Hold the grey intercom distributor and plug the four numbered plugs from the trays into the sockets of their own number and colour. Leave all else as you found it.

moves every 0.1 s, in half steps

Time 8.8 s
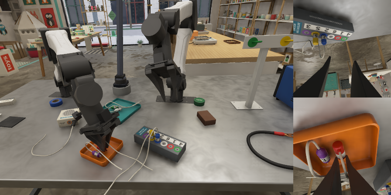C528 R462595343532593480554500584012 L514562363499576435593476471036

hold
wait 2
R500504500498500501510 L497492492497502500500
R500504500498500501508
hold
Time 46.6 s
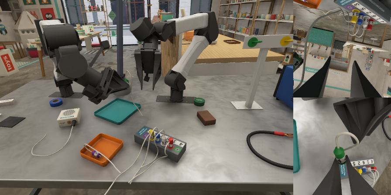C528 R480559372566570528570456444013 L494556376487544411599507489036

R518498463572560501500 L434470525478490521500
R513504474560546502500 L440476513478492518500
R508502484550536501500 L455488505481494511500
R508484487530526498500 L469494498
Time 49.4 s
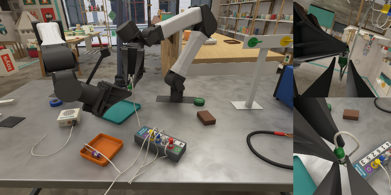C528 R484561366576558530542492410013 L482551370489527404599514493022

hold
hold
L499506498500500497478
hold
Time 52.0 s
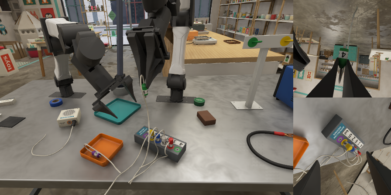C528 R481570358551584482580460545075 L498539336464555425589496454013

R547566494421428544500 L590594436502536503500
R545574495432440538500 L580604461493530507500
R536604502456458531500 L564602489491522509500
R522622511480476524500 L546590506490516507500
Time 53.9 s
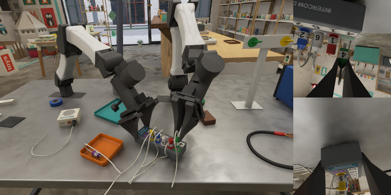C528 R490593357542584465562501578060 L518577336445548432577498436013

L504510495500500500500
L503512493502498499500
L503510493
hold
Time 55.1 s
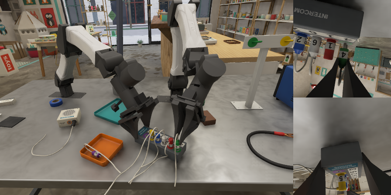C528 R490593357542584465562501578060 L518579335444548432577499436013

L511518495504492495500
L512540514514492495500
L505562538526496499500
L501566543530498501500
L500566544
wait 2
L501526522513500501500
L501492504500502500500
L500482503497506500500
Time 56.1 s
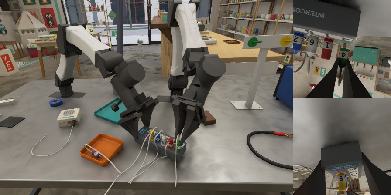C528 R490593357542584465562501578060 L518579335446548431578498437013

L500480507497506500500
L500484507499506498500
L498492504500504500500
L495502503
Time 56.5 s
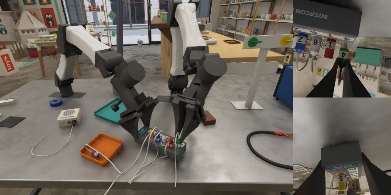C528 R490593357542584465562501578060 L518579336444549433576498435013

L491506504501502502500
L491508504
L493508505
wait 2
L496506501501502502500
L498504497500502500500
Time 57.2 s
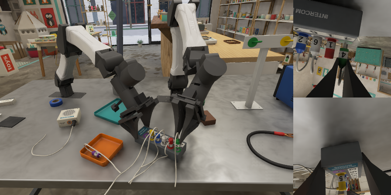C528 R490593357542584465562501578060 L518579336444549433576498434013

hold
L499504496
L504504492499498498500
L506506491
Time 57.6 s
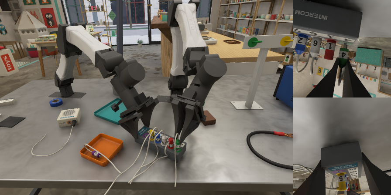C528 R490593357542584465562501578060 L518579336444549433575498434013

L498510501503502500500
L486514512508506504500
L486514512509506506500
L489514508506504505500
L498512497501500502500
L505508489499498498500
L494512499501502502500
L486516508506506505500
L494516502504504502500
L500518497502500499500
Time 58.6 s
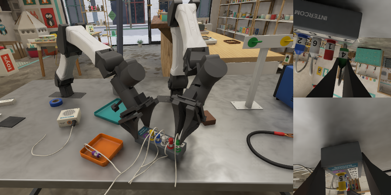C528 R490593357542584465562501578060 L518579336443549434575498434013

L502536513512498499500
L500558532524498500500
L499560537524498500500
L499558537524498500500
hold
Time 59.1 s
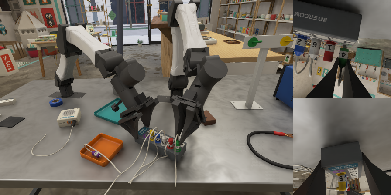C528 R490593357542584465563501578060 L518580336443549434575499434013

hold
L505596573545492498500
L512634611567488494500
L518672657589484491500
L518702698610482489500
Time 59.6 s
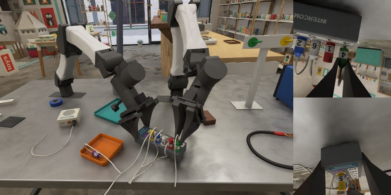C528 R490593357542584465563501578060 L519582336444550434576499435013

L517714725621482488500
L518714744630480489500
L517710750631480488500
L517708753
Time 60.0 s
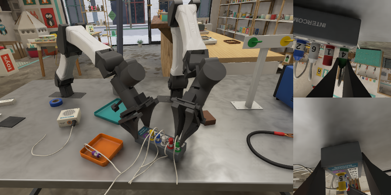C528 R490593357542584465562501578060 L519585337445552435577500436013

L516704748
L515694732622482489500
L511652671591486494500
L505602604558490498500
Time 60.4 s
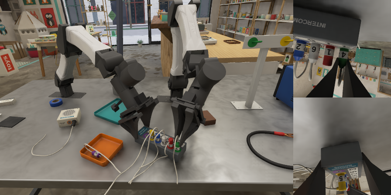C528 R490593357542584465562501578060 L519584337445551434576499436013

L500550552527496500500
L498510514505500504500
L495482493492502503500
L493464483484504502500
L497480490491502501500
L500498500500500500500
L500502503503500500500
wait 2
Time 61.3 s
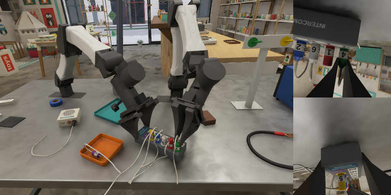C528 R490593357542584465562501578060 L518581336444548432576497435013

R498528504503500505515 L497502502503500500510
R495524503502500503500 L498500501503500500506
R491498501501500502500 L504488502500500500500
R486466505499496498500 L507468503497500500500
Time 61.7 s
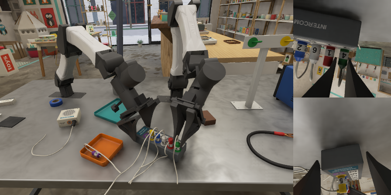C528 R490594357542584465563501578075 L518581336444548433576497435019

R474428516494488492500 L508434511501496502500
R460390526488476484461 L507404520512490506508
R439370538479462478500 L487388526536478513500
R421368548470450472500 L465392530562464522500
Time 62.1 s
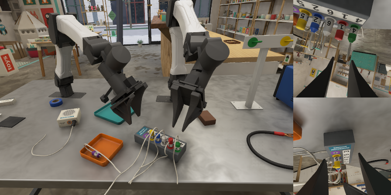C528 R482579362553578468550502587040 L517568340446554436580510441027

R401390565464442469500 L438406527580450527500
R391418577456438470500 L414422524588438524500
R386448585448436471500 L392450517589430518500
R389468586440434471500 L376476512585422509500
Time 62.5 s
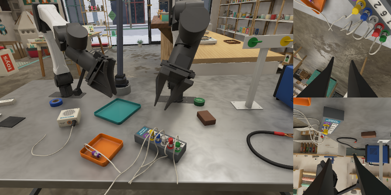C528 R464564374577557473518521596036 L503555343458576451590541487027

R407488576440442474500 L366502504576418500500
R429498560445452478500 L362522499565416491500
R459504539462470485500 L364544495552416483500
R476504522479484491500 L371562494538418478500
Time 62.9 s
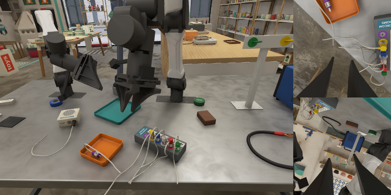C528 R453564383589541480498547588036 L479559342483593467583532546027

R490502510 L382578493525420473500
L392588493515424470500
L415588494505436472500
L439582497498450477500
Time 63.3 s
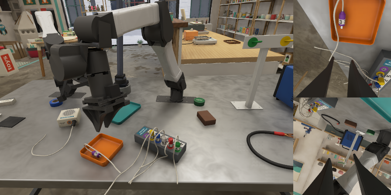C528 R453564383590540480498548587036 L463573340510596473559516579027

L461578501497466482500
L476572500499480488500
L486554500
L492536499498496497500
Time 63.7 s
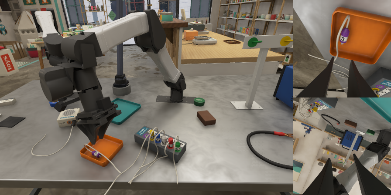C528 R453564383590540480498548587036 L458582340518595473550515586027

hold
hold
hold
hold
L500516500500500497505
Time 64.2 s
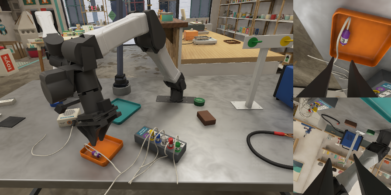C528 R453564383590540480498548587036 L458583340518595473549515586027

L500520500
L499528498499500496500
L499536496
L499542496
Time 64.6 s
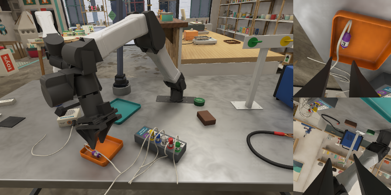C528 R453564383590540480498548587036 L458586339519594472549515586032

L499544498499500496493
L499544498
L502542499
L505542497
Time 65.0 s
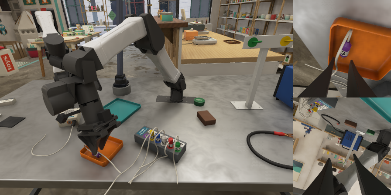C528 R453564383590540480498548587036 L458591339519594472549515586025

L508540494502498496500
L508536494
L508528497
L508522497
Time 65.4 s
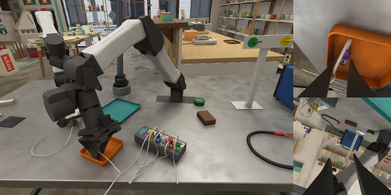C528 R453564383590540480498548587036 L458595338520594472549515586025

hold
hold
L509516499502500496475
hold
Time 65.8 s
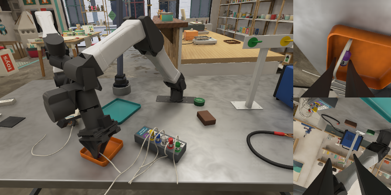C528 R453564383590540480498548587036 L458595338520594472549515586014

hold
hold
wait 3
R501494494 L505490497499500498500
R504494488 L503466498497500500500
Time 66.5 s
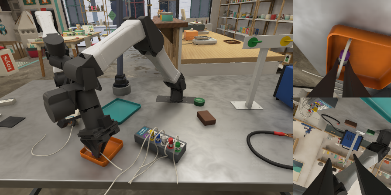C528 R453564383590540480498548587036 L458595338520594472549515586013

R504492485497498495500 L507432503500500503500
R507492478495498493500 L509398506500502507500
R511486460490496490500 L514368512507506517500
R517484437487494485500 L524356517516510526500
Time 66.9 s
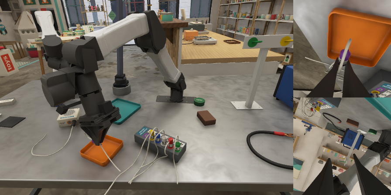C528 R454564379591537480498550587036 L460581340516596476551512585013

R521482412483492480500 L543366526528518539500
R523482393482490478500 L558384537535526553500
R527480383481488477500 L565404537530536570500
R535480380481488477500 L562422532517538579500
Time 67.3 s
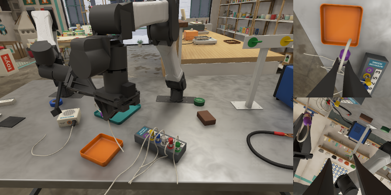C528 R458561362596524482501557582036 L469563345482598495559515579013

R547480393481486479500 L551444527504536575500
R554484417481486484500 L534462520495528565500
R544488442486492488500 L521476509492518545500
R531492461490496493500 L512486506494510526500
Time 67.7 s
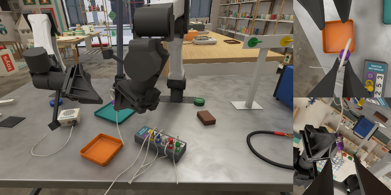C528 R465559349598513486502565576036 L475558348450587500562536570013

R521496481495498496500
L502492503497502507500
R510496497
hold
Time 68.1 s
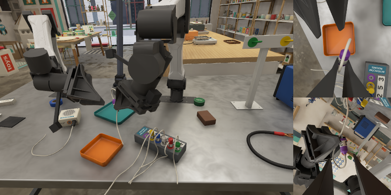C528 R467559348598513486502565576036 L475558348448585501562537569013

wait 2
R508498494499500498494
R513498494499500498486
R524500495500500497500
R534502496500502497500
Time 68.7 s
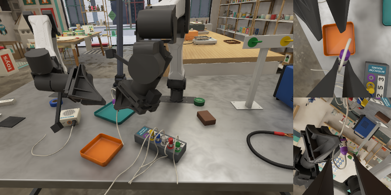C528 R468559348598512487502565576036 L475558348448585501562537569013

R539502497
R538502498502502499500
R533502499
R529502499503500500500
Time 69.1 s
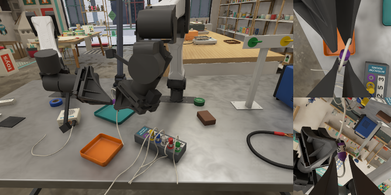C528 R473560348598512486503564577022 L475558348448585501562537569013

R523502498
hold
R510502497
hold
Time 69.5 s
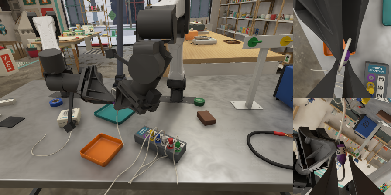C528 R476559348598512486503564577022 L475558348448585501562537569013

R506504498501502502478
R505504497
hold
hold
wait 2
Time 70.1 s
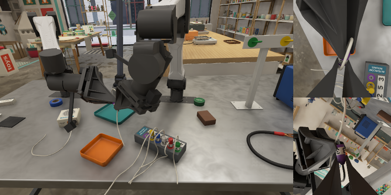C528 R476559348598512486503564577013 L475558348448585501562537569013

L500490500497500502512
hold
L505488497498500501500
L516484491500500500500
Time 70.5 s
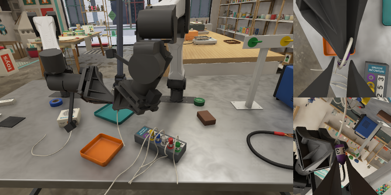C528 R476559348598512486503564577013 L476558348448585501562537569025

L543466477500498497500
L576456461498496494540
L607460451496488488540
R505500497 L628476449496484483529
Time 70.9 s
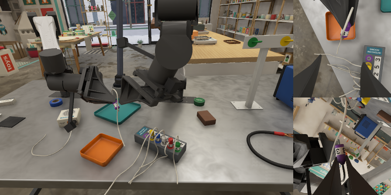C528 R476559348598512486503564577013 L489551342451587497561536570074

R505484497502502499500 L640500448496480481500
R505468497506506498500 L641524450498480477500
R508454494524522503500 L636554457504482475500
R514444488546540506500 L623580467514488475500
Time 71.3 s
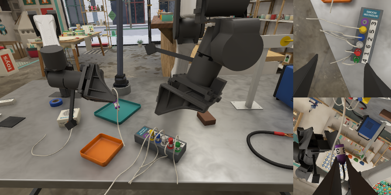C528 R477558347597516480507556582013 L512556334464593492557529577075

R521450481564560511500 L601610480524494475500
R527466476574574511500 L576630493532498480500
R535486480573584510500 L545630505530500484500
R544506483566592507500 L518618514523502491500
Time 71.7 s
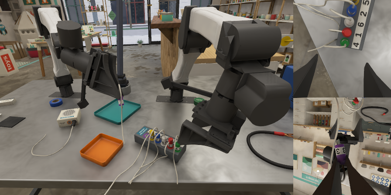C528 R481553344580536452543520588013 L523575333474596506558511580075

R553546492555596505500 L501596519
R556582507547596504500 L488574518506500501500
R553598516533582501500 L483564517
R547592521519564499500 L478554518
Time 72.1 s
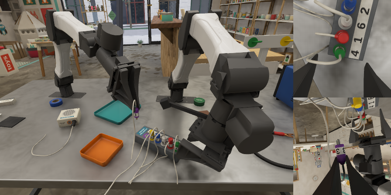C528 R490565344547552429583502556013 L522588336475596510558507581075

R535584525507544500500 L481534511
R524580527504528502500 L486516505497500500460
R520572525 L491500501496500501460
R516568523501508502500 L494494499496500501460
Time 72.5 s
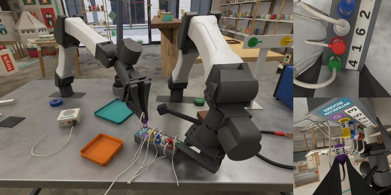C528 R494575348536553423590501543013 L520592337475596511559506581060

R511558519 L493494497496500501490
R506546513502502503500 L493494497496500501490
L493494497497500502490
hold
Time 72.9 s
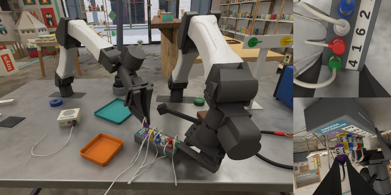C528 R495580350535554424591501542013 L520592337475596511559506581060

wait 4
R496524505502502503500
R493528505502502506500
R491528504503504508500
R492526503
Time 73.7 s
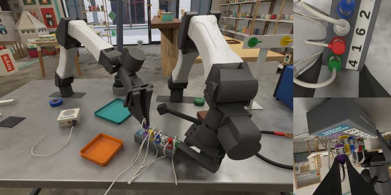C528 R495581350534555423591502541013 L520592337475596511559506581060

R493524505
hold
hold
R500518500
R501514494498502501500
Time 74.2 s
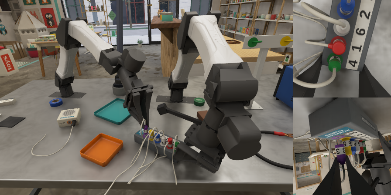C528 R494582350533555423591503541013 L520592337475596511559506581060

R504512495
R505512497500500500500
R507518500502498499500
R512520504502496499500
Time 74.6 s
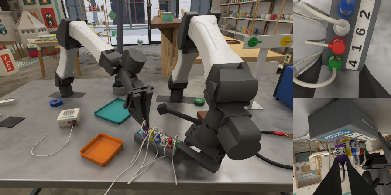C528 R495582350533555423591502541013 L520592337475596511559506581060

R497524500502500503500
R482528498503506510500
R484528502503506510500
R487530502501504509500
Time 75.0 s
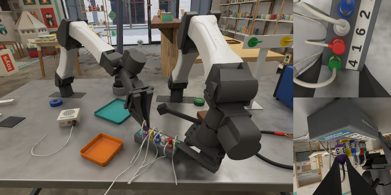C528 R495582349532554422592503540013 L520592337475596511559506581060

R500528503504498502500
R507528503504494499500
R500532503503498505500
R484534502503504510500
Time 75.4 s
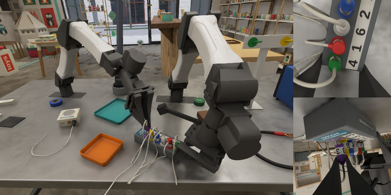C528 R495582349534554423591502541013 L520592337475596511559506581060

R488534501503502508500
R499540508506496505500
R485570523515496514500
R464598535523498525500
R457604536522498528500
R458604537
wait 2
R470564526517500520500
R480528517509500513500
R480522514508500511500
R480522514
R480522517506500513500
hold
R476522515508502514500
hold
R476520515
hold
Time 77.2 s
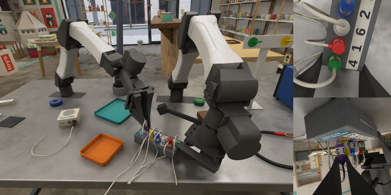C528 R495582349533553422591502541013 L520592337475596511559506581060

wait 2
R476522515
R476522515508502514500
R474522516
R473524514
R474524516508502514500
R474524516
R470526514509504516500
hold
